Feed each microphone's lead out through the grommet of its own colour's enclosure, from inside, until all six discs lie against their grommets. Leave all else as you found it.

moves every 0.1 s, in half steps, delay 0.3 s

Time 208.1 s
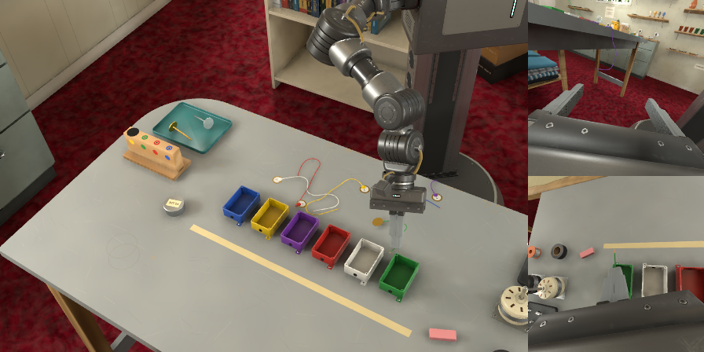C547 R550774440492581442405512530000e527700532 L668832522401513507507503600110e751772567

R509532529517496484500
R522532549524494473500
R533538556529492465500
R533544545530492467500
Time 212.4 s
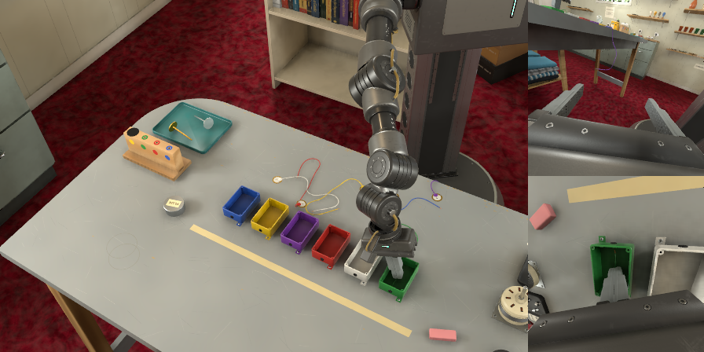C547 R555803443523595479410529532000e549725522 L668832522401513507507503600110e751772567

hold
R499498498
hold
hold
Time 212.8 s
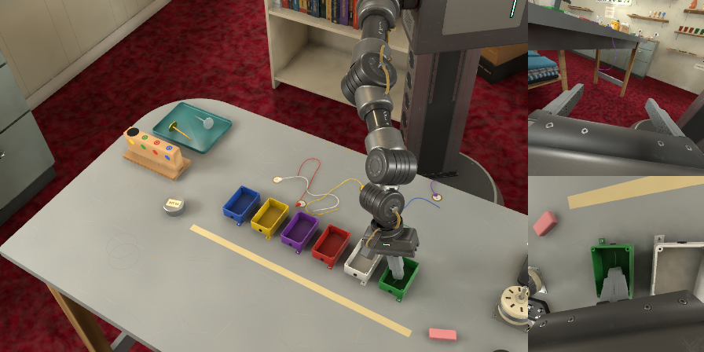C547 R556803443520594474412529537000e544723523 L668832522401513507507503600110e751772567

hold
R500500500
R499500498
hold
R499500498
R499500498
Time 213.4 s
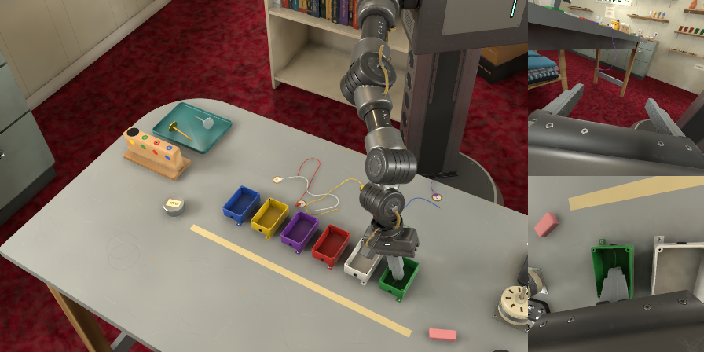C547 R555803442520594474412529537000e544723523 L668832522401513507507503600110e751772567

R499500498
hold
hold
hold
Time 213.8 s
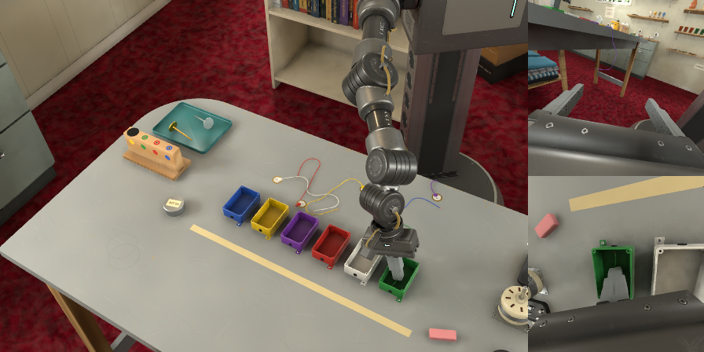C547 R555803442520594474412529537000e545724523 L668832522401513507507503600110e751772567

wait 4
R497498499
R497498499502500499500
hold
hold
hold
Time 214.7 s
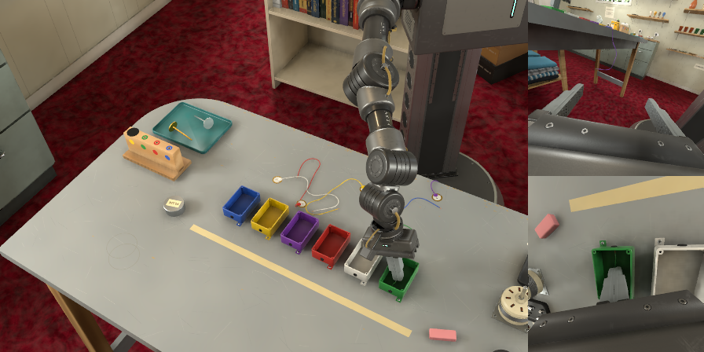C547 R555803442520594474412529537000e545724523 L668832522401513507507503600110e751772567

hold
hold
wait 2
R499500498499500503500
R499500496
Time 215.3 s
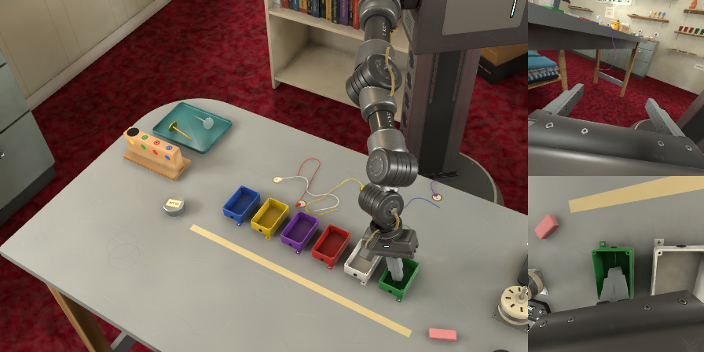C547 R555803442520595475412529537000e547724523 L668832522401513507507503600110e751772567

R499500496498500501500
R497500497
R497500497
R499500496
R499500498498500501500
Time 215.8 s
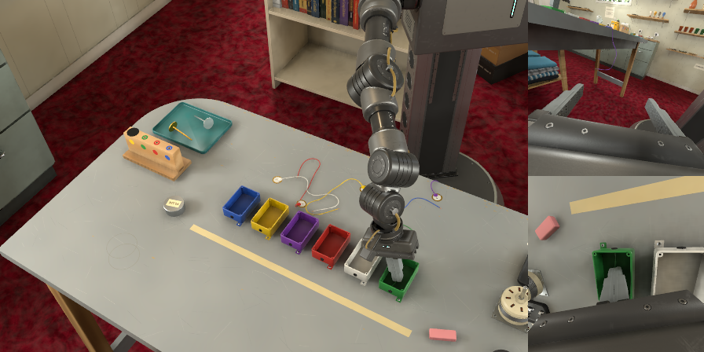C547 R555803441519595474411528537000e547724522 L668832522401513507507503600110e751772567

hold
hold
hold
hold
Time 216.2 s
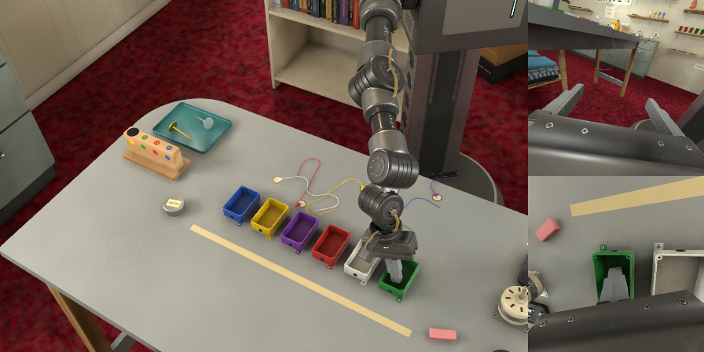C547 R554803440519594473411528537000e548725522 L668832522401513507507503600110e751772567

hold
hold
R493500492499498503500
R487500484495494504500
R485500480493490505500
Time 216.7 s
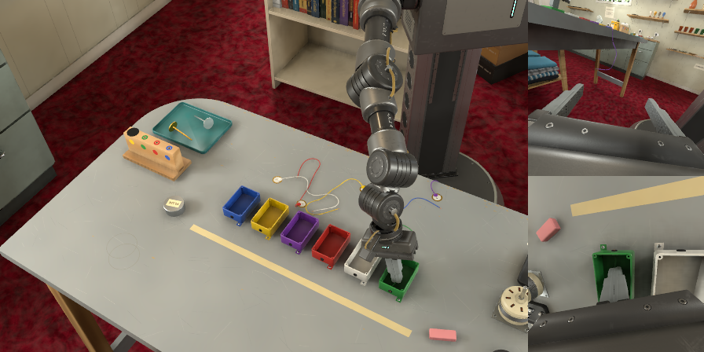C547 R554803440519594473411528536000e547725523 L668832522401513507507503600110e751772567

R485500480494490507500
R492498486495494504500
R501498493496498501510
R502498499498500501509
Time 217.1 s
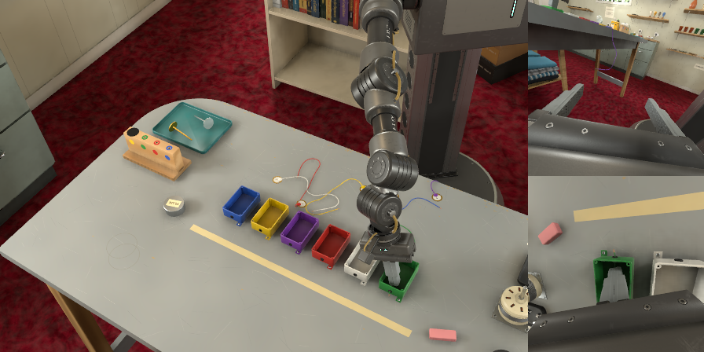C547 R552803438518594471409527532000e550727522 L668832522401513507507503600110e751772567

hold
hold
R498496501
R494480502
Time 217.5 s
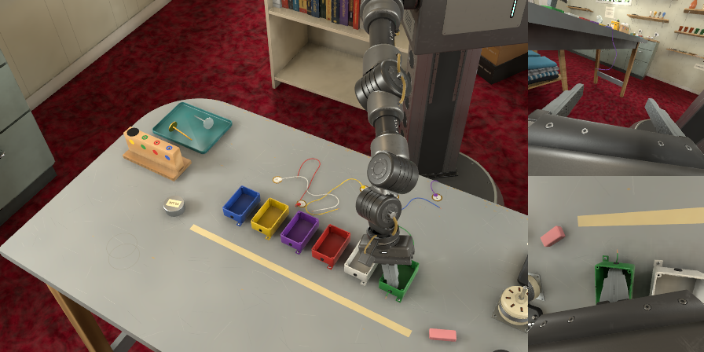C547 R551803436517594470408526529001e552728522 L668832522401513507507503600110e751772567

R490462506
R490458508
R495466509
R498482505
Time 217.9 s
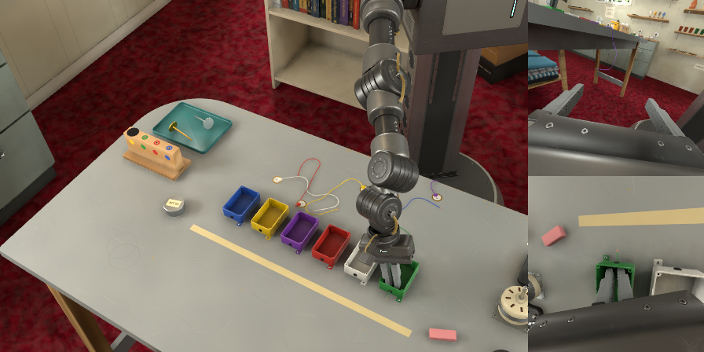C547 R551801436517594470408526529008e551727522 L668832522401513507507503600110e751772567

R498492501
hold
hold
hold
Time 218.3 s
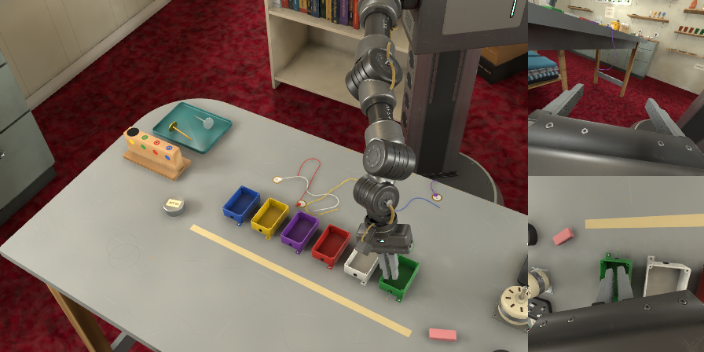C547 R550794437517594469408526529008e547720523 L668832522401513507507503600110e751772567

R496500495495506504508
R493498488488512507500
R489496483480518510500
R485494480477520512500
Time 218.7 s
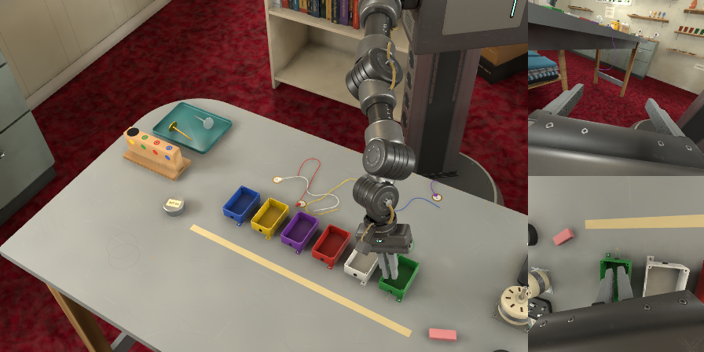C547 R550794437516594469408526529008e547720523 L668832522401513507507503600110e751772567

R485494478475520512500
R487494479476520510500
R491496482478518509500
R491498484481514507500
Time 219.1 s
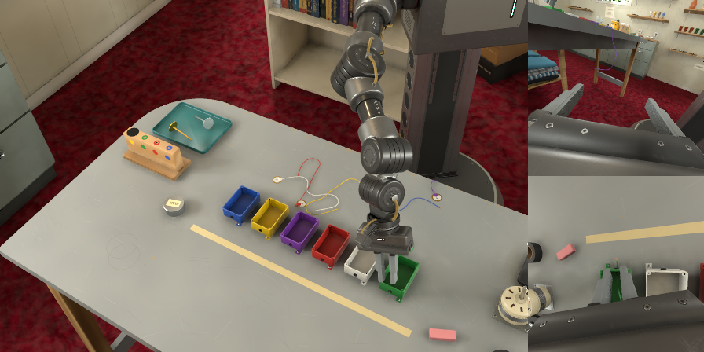C547 R547794434504589455410523538016e538718525 L668832522401513507507503600110e751772567

R493508488
R496518489496502501500
R500526489
R502528488
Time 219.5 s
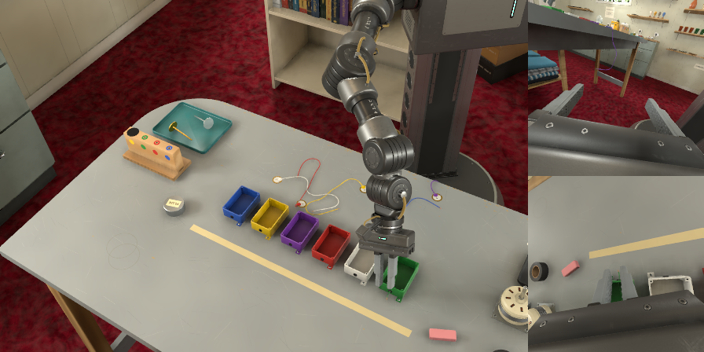C547 R545793430493582443414524544016e533719527 L668832522401513507507503600110e751772567

R505528491
R507526495
R504520499
R504514499500500500484
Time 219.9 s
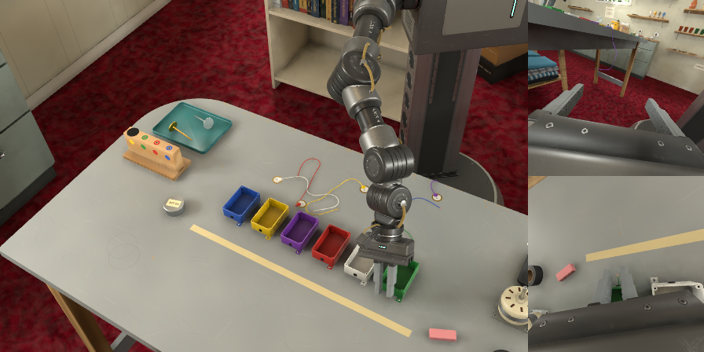C547 R545798428493582443414524544016e536723525 L668832522401513507507503600110e751772567

R501506497
hold
hold
R497498499498500501500
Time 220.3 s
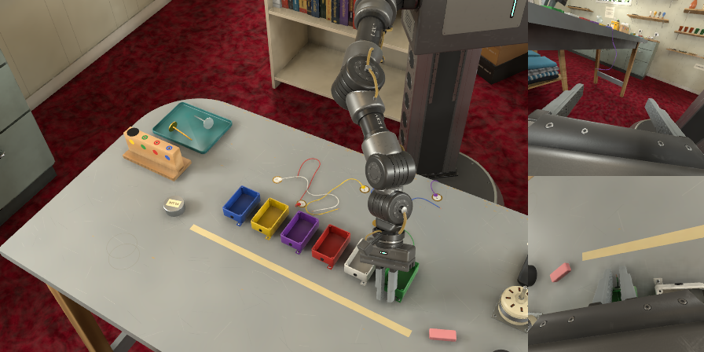C547 R546802427493582443414524544006e538726525 L668832522401513507507503600110e751772567

R487490488494496511500
R472482479490492523500
R453476474487494533500
R432474476484498536500
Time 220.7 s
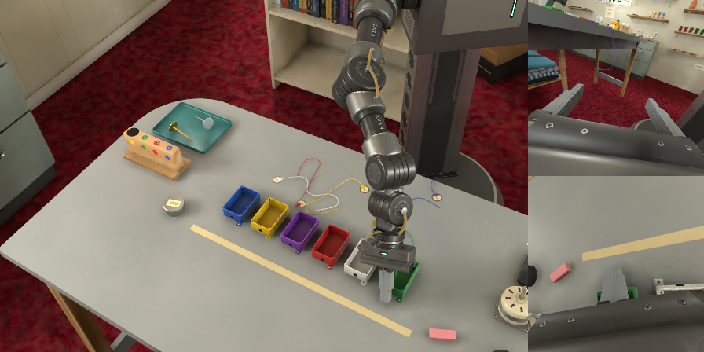C547 R545802427493581442413523544000e538727525 L668832522401513507507503600110e751772567

R414476489484506530500
R398482504486512523500
R395486518489518515500
R398490526493522509500
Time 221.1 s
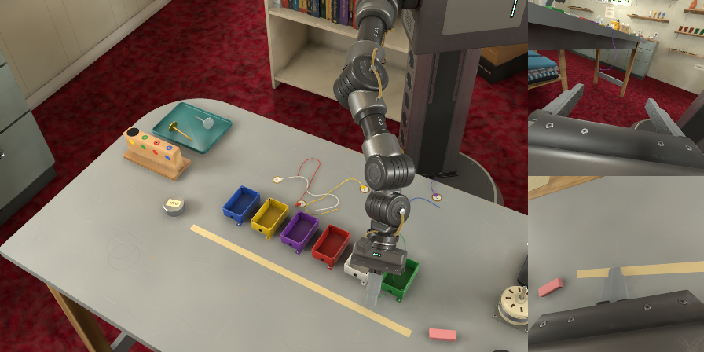C547 R534797422477572435408507540000e539726524 L668832522401513507507503600110e751772567

R400488529496524506500
R399490532498522505500
R399492532499520503500
R397494533500518500500e464494517
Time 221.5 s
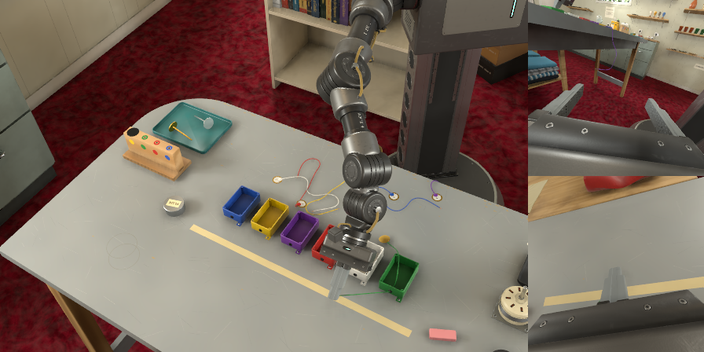C547 R514795426461565434414501551000e530725528 L668832522401513507507503600110e751772567

R401494531500516500500
R409496530499514503500
R428498525499512503500
R447500517501508502500
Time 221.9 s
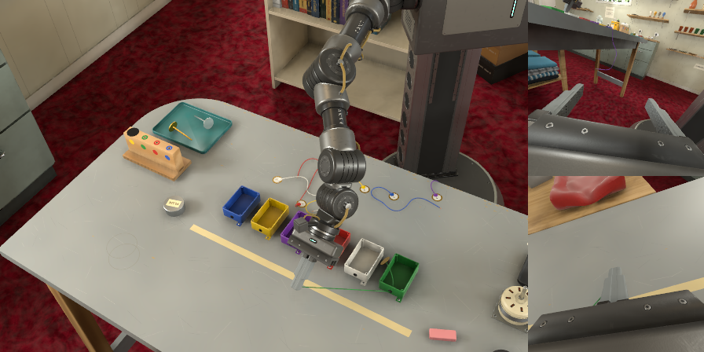C547 R493793433452564440422500562000e522724531 L668832522401513507507503600110e751772567

R475500508500504500500
hold
hold
hold
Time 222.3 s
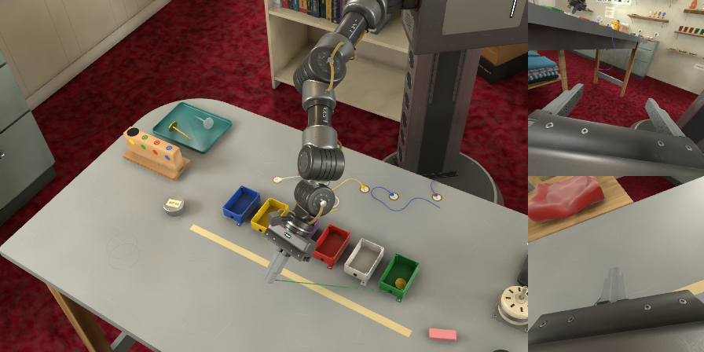C547 R480793437447563443426500568000e517724534 L668832522401513507507503600110e751772567

hold
R500500500
hold
R497500499
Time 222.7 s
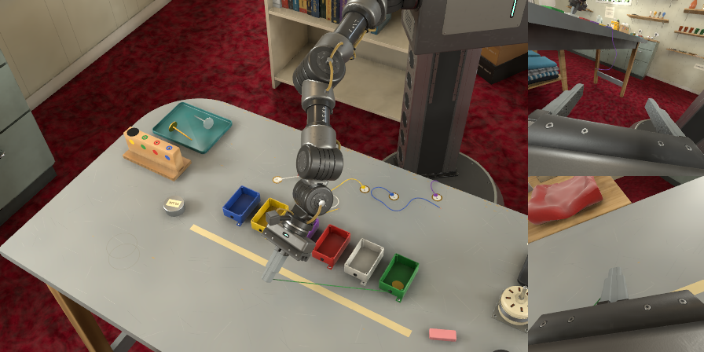C547 R479793437447563443427500568000e516724534 L668832522401513507507503600110e751772567

R493500499
R489500500
R488500503
R486500503500502500500
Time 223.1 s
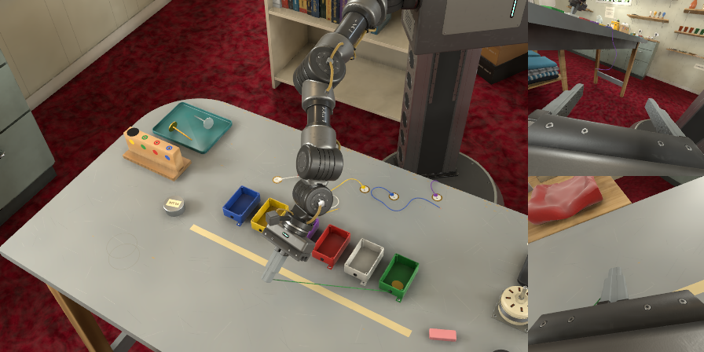C547 R479793437447563443427500568000e516724534 L668832522401513507507503600110e751772567

R484500504
R486500503500502500500
R487500505
R485500506
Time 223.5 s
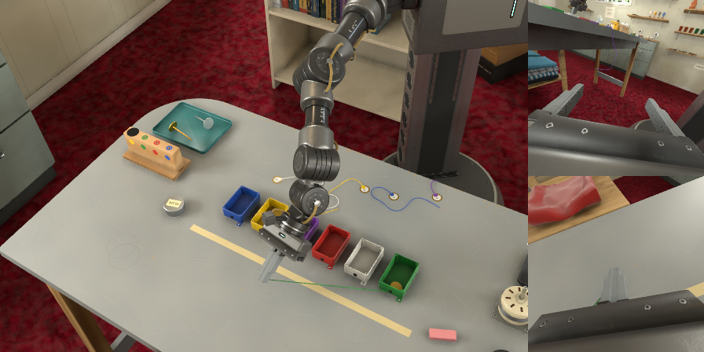C547 R477793437447563444427500569000e516725534 L668832522401513507507503600110e751772567

R481500507501502502500
R500500500
hold
R500502500500500500500
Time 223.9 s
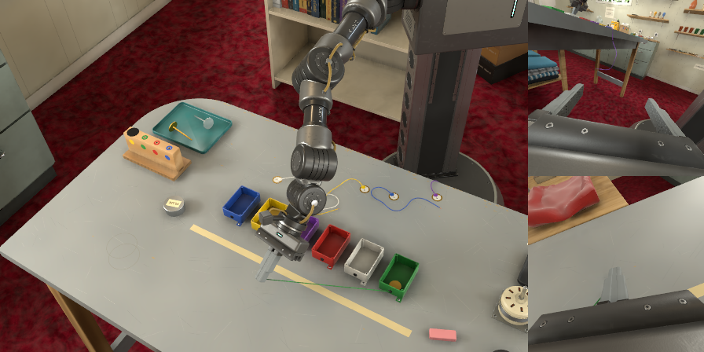C547 R475793438447563444427500569000e515725535 L669832522401512507507503600110e751772567

R496502501
hold
R496498501
R496500501
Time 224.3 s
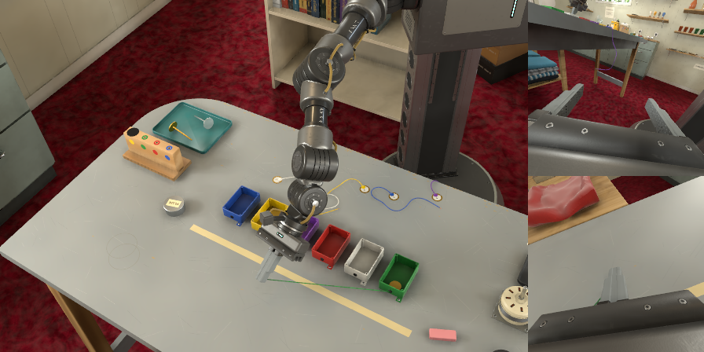C547 R476793438447564444428500569000e516725535 L668832522401513507507503600110e751772567

hold
hold
hold
hold
hold
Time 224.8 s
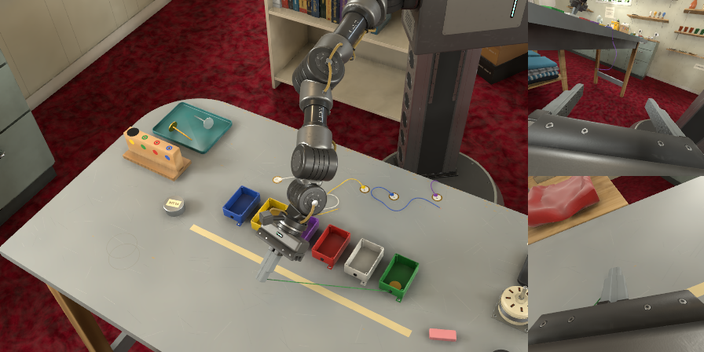C547 R476793438447564444427501569000e516725535 L668832522401513507507503600110e751772567

hold
hold
R498500501
hold
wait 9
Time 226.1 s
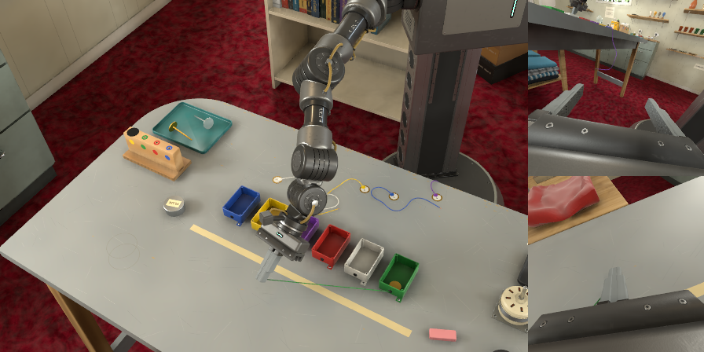C547 R476793438447564444427500569000e516725535 L668832522401513507507503600110e751772567

hold
hold
hold
hold
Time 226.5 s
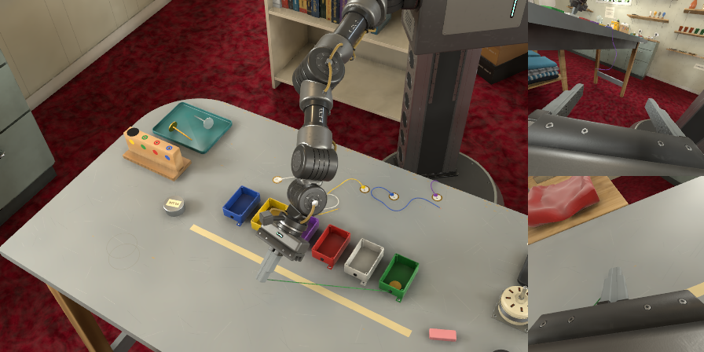C547 R476793438447564444427500569000e516725535 L668832522401513507507503600110e751772567

hold
hold
hold
hold
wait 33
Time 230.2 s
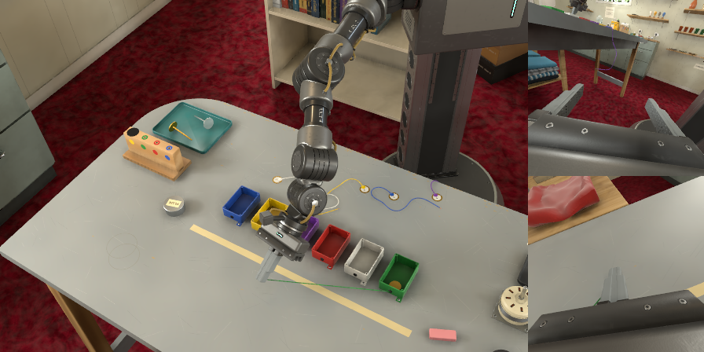C547 R476793438447564444427500569000e516725535 L668832522401513507507503600110e751772567

hold
hold
hold
hold
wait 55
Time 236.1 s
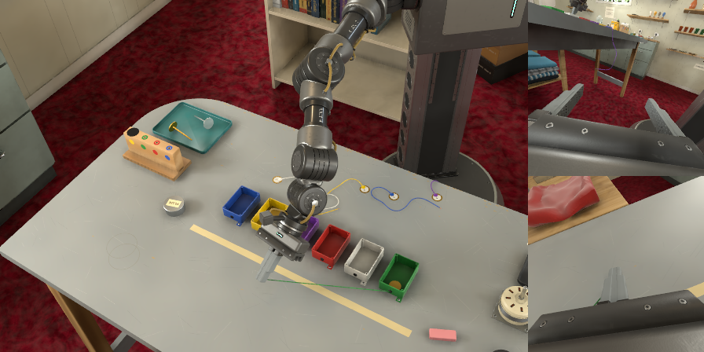C547 R476793438447564444427500569000e516725535 L668832522401513507507503600110e751772567

hold
hold
hold
R496500501501502502528
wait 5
R502490506
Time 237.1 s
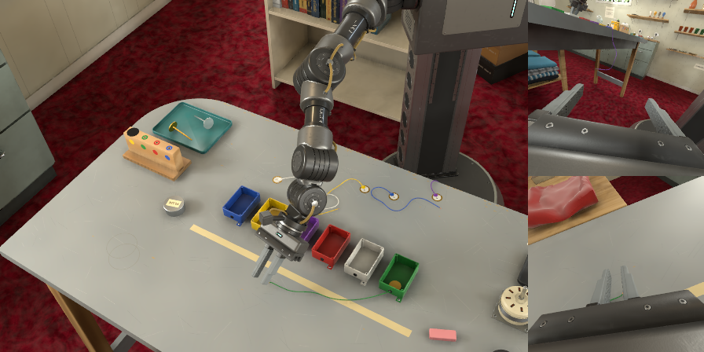C547 R475793438446563445428500570026e516725534 L668832522401513507507503600110e751772567

R502474514
R506462526499500496500
R514462535497502493500
R528474549494506485500
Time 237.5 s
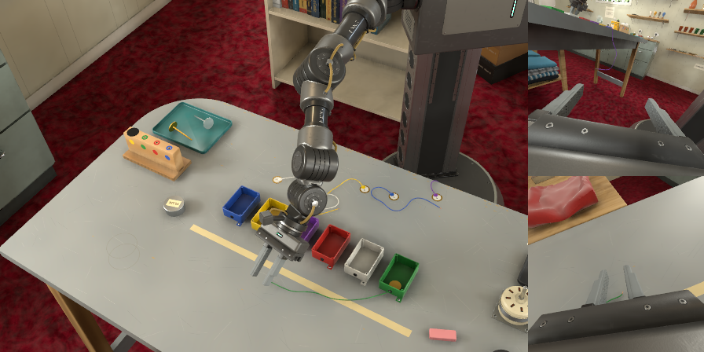C547 R476792438446563445428499569028e516725535 L668832522401513507507503600110e751772567

R545490564493508477500
R560500579490510470500
R569504591490512465500
R571504596491514461500e442492560
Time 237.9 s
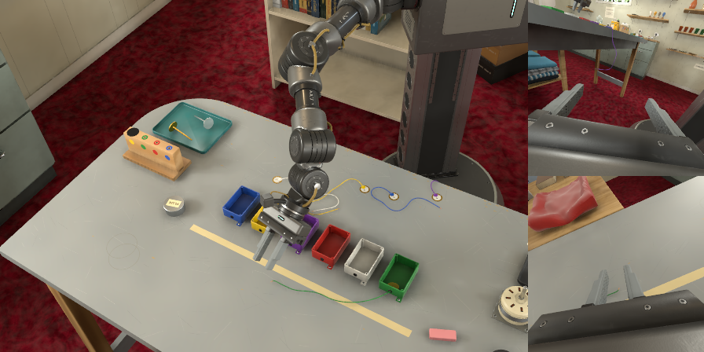C547 R479786445448565444429505571028e506717541 L668832522401513507507503600110e751772567

R574504598491516461500
R576504597493518462500
R574506598498518462500
R573510596504518462485
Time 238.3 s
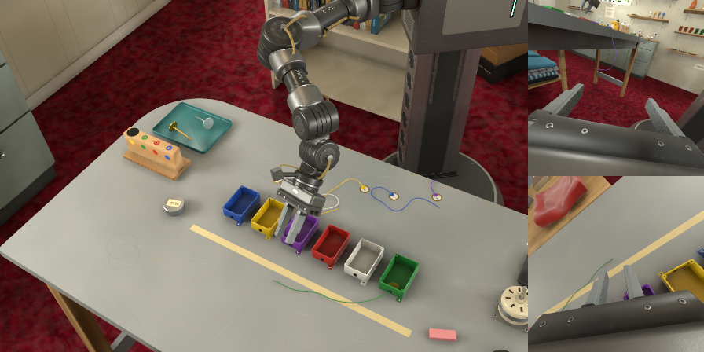C547 R492786463460571443439526575028e493715554 L668832522401513507507503600110e751772567

R573514596511520463500
R569516591517522467500e502486499
R559516578520520475500e509480490
R545514559519516482500e512478487
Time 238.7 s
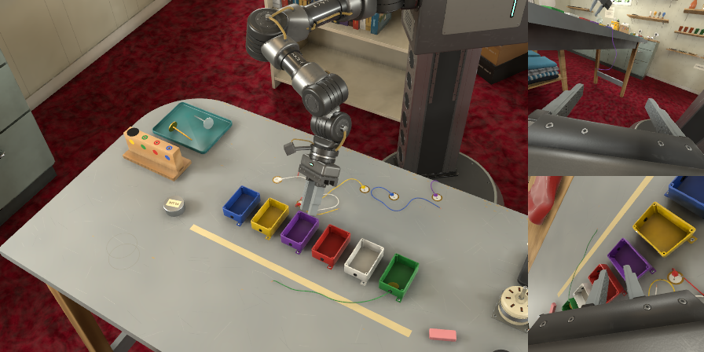C547 R507787483472578444458542580024e486715564 L668832522401513507507503600110e751771567

R531510539514512488500e509482490
R518506523510506492500e506488493
hold
R503502503
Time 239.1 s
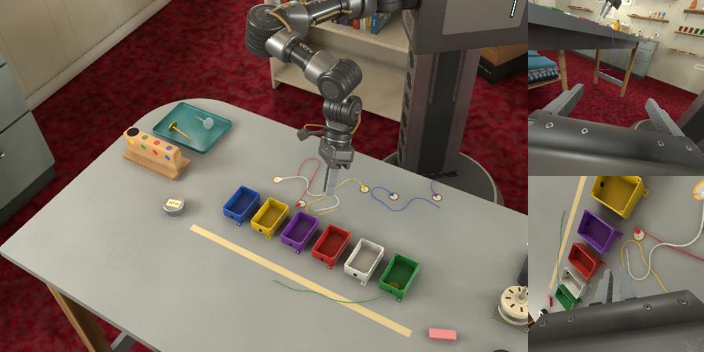C547 R519790498481588456477539589013e486712563 L668832522401513507507503600110e751772567

R501502502502502499500
hold
hold
R497504499516500498500
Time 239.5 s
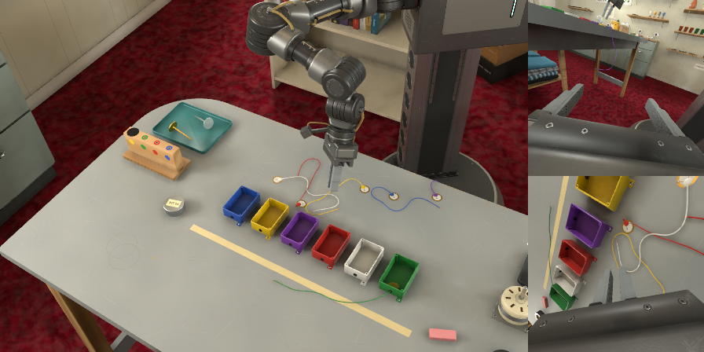C547 R522791501483590460481536591013e487710563 L668832522401513507507503600110e751771567

R493512499535502495500e525478471
R490520496551504492500e549468446
R487524494562504492500e572468426
R487524494567504490500e593480411
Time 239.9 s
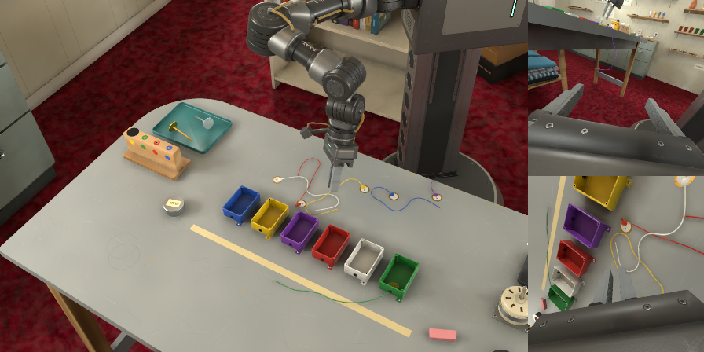C547 R521791502484592465482532593013e488710562 L668832522401513507507503600110e751771567

R488524496565504491500e614496403
R488522496555504493500e622516406
R492520497543504495500e617532421
R497522497525502497500e579530451
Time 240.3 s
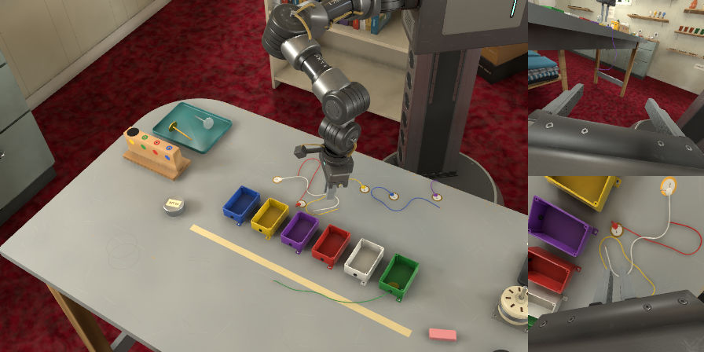C547 R519796501489599505485493599013e501704547 L668832522401513507507503600110e751772567

R499526498510500498500
R496522501
R498514501
hold
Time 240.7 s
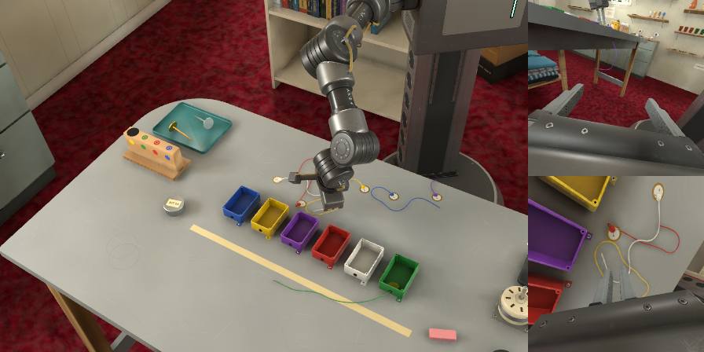C547 R517800500494593536486464592013e523709531 L668832522401513507507503600110e751772567

R501500497
R501502493498500501500
R501502491494500500500
R501506491479500496500
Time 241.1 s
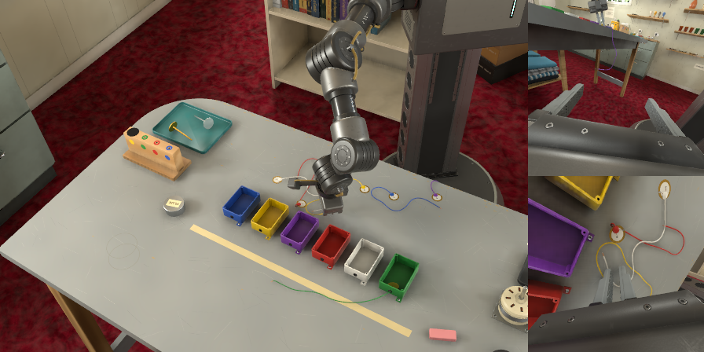C547 R517803500494593537486463592013e525712530 L668832522401513507507503600110e751772567

R499508492463500493500
R500508494456500492500
R500508494458502493500
R500508496469502493500
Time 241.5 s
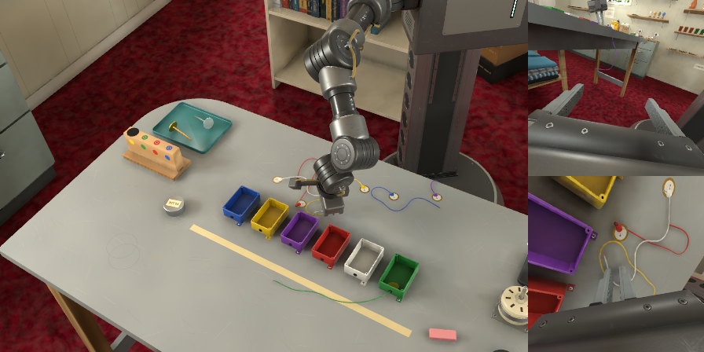C547 R517804499495595532485468594011e521710533 L668832522401512507507503600110e751772567

R500508496479500496500e450516542
R501506497488500498500
hold
hold
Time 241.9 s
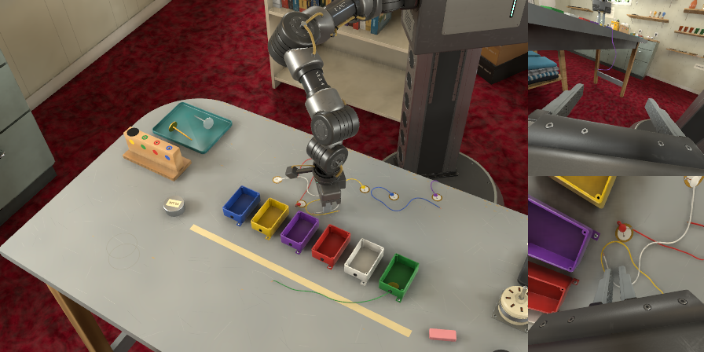C547 R517805498499600505485495599012e501708547 L668832522401513507507503600110e751772567

hold
hold
R499504503
R499504507
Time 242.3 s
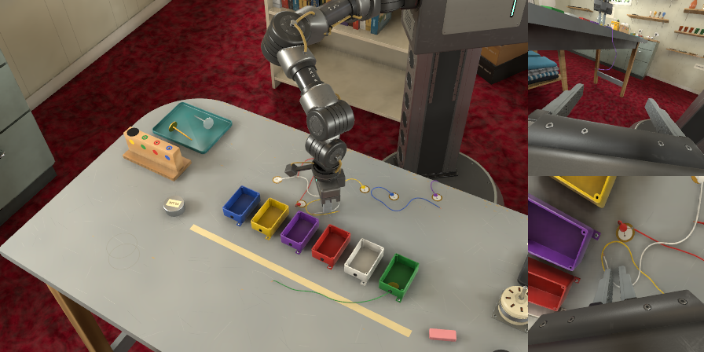C547 R517805498500600500485500599012e498710550 L668832522401513507507503600110e751772567

R499506513
R496504517502500499500
R496504517
R495506515
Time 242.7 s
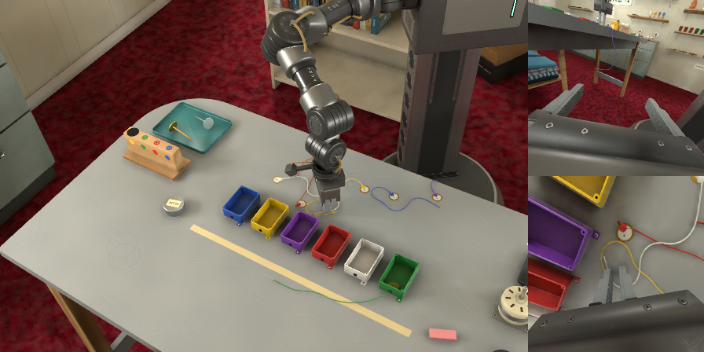C547 R517805498500600500485500599013e497710550 L668832522401513507507503600110e751772567

R497504510
hold
R498496505
R499488503
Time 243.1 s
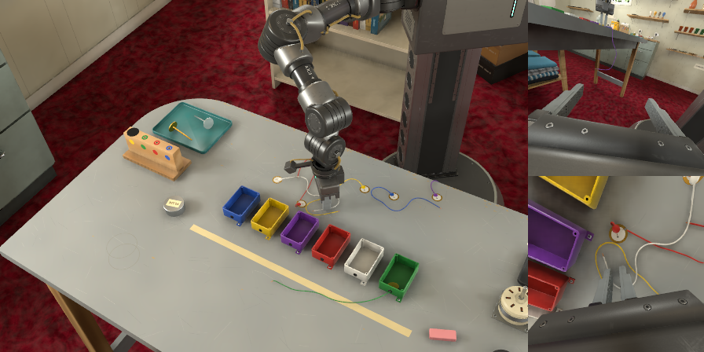C547 R517805500500600500485500599013e496710552 L668832522401513507507503600110e751771567

R501486491
R503490481
R503494486
R502498495
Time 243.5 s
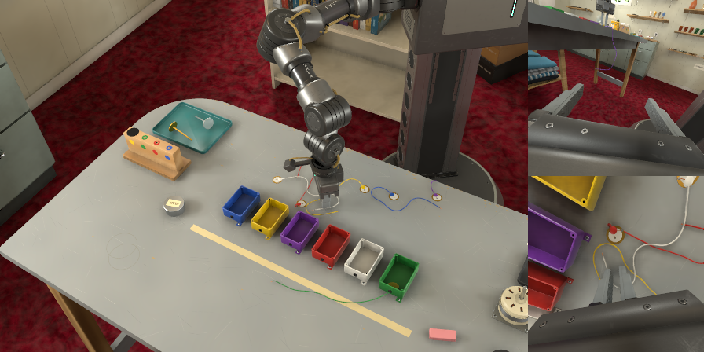C547 R517804501500600500485500599013e495709553 L668832522401513507507503600110e751772567

hold
R500500500
hold
hold
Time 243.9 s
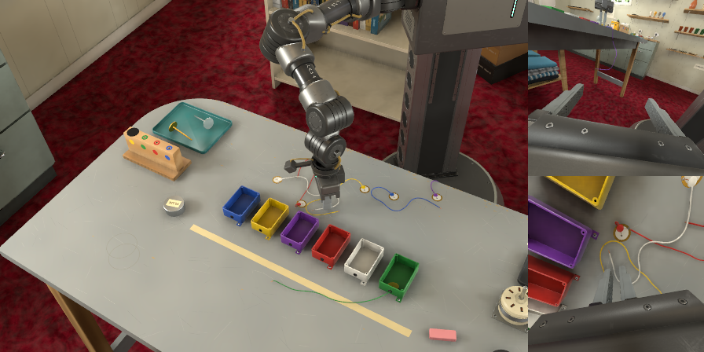C547 R517802499500600500485500599013e497709551 L668832522401513507507503600110e751771567

hold
hold
R500506500
R501514497
